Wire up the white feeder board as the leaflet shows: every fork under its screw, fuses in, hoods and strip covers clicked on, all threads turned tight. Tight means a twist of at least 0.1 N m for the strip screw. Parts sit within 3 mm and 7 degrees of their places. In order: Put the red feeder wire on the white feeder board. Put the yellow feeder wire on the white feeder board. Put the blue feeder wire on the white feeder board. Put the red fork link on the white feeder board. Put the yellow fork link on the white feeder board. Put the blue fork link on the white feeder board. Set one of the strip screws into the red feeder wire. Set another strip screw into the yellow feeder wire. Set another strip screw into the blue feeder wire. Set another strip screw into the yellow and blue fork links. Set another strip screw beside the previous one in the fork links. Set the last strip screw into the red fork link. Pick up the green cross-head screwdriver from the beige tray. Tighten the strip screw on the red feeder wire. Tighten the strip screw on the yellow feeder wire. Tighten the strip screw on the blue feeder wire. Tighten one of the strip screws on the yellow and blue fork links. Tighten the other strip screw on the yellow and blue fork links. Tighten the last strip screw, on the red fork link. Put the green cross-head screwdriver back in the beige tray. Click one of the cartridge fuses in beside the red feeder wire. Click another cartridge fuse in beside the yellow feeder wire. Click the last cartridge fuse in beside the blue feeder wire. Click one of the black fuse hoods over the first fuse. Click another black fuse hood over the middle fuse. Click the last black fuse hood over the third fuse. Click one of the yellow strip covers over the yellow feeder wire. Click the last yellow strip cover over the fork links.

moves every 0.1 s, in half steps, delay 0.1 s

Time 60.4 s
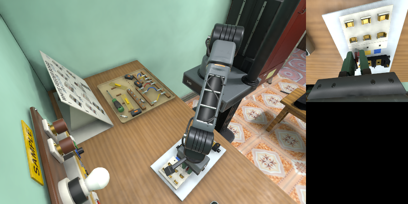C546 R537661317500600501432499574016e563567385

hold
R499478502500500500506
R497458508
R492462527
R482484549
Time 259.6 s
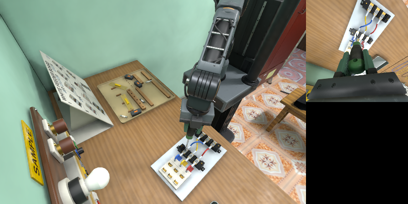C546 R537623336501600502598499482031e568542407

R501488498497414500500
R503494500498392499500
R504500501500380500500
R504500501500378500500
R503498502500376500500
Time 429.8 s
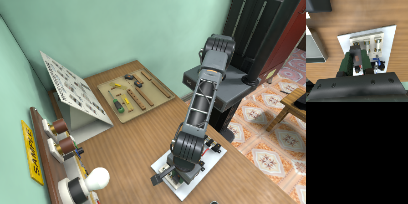C546 R527654307500600500434500575023e558577381

R500514500
R500526500
R500532500
R500530500500498500500
R500526500
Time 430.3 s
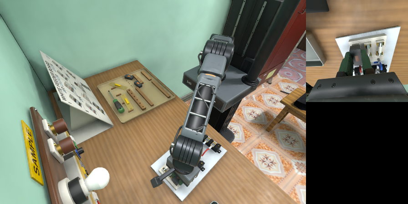C546 R527660307501600500434500575023e558579381

R500522500
R500522500
R500528500
R500530500
hold
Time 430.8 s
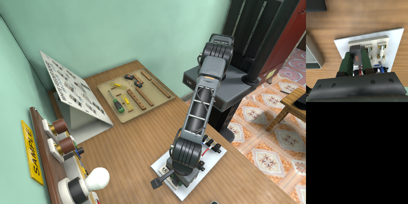C546 R527662307501600500433500574023e557581380

hold
R500512500
R500498500
R500494500
hold
hold
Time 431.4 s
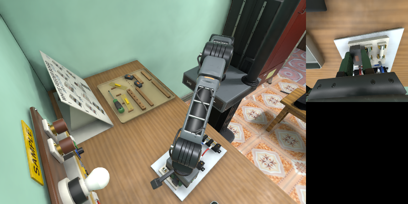C546 R527662307501600500433500574023e557580380

R500494500500500503510
R500494500500500503506
hold
hold
hold
R500502500500500500500
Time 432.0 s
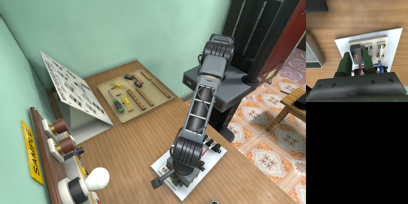C546 R527661307500600500433500574029e558580380

hold
hold
R498478503500500500534
R496456509
R490456530
R482472554
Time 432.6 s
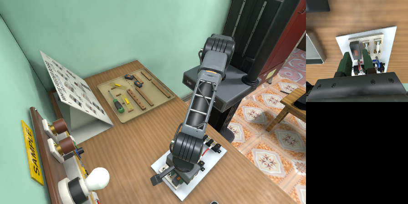C546 R527655309500600500433500574029e558577381

R471480578500498500500
R466484595500494500500
R463488602501490498500
R463490602501490498500
R461492604502490501500
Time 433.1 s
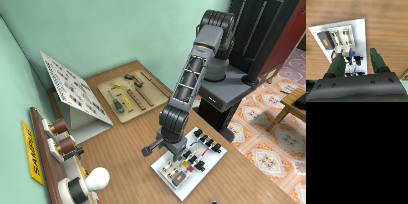C546 R518651331500600500430501571063e555560393

R463492605502490501500
R463494602500490500500
R461494604501490498500
R461496604503490500500
R461496604502490501500
